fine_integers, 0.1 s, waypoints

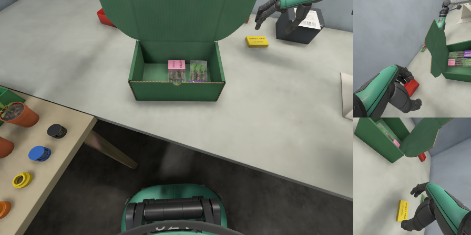R 637 -333 95, 30 -12 -94, 39 92 1, 73, tips 15 3 125, 23 92 126, 6 91 126, -10 41 66, -22 40 59. L 601 242 275, 9 -11 -99, -66 74 -14, 56, tips 15 -11 124, 21 -83 125, 4 -83 125, -12 -83 121, -28 -86 109. Base. Head -3 46. Camera 198 -4 357, 46 -4 -89, -5 -100 2
63706,-33299,9467,5575,27560,-838,7350,1523,280,12457,2349,9154,12550,616,9105,12560,-986,4058,6553,-2159,3954,5903,60124,24229,27523,-10963,28827,-2044,5648,1524,-1149,12401,2063,-8290,12509,365,-8304,12508,-1210,-8337,12129,-2771,-8557,10927,0,0,0,-524,8041

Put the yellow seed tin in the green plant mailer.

66695,-33949,8264,2502,27982,-450,9600,1523,-1020,12357,2349,10054,12550,618,10345,12569,-986,4058,6562,-2130,3946,5844,60198,24172,27387,-11019,28803,-1933,5602,1538,-1208,12462,2062,-8191,12597,371,-8227,12507,-1207,-8354,12131,-2770,-8555,10929,35,42,-3,-667,7994
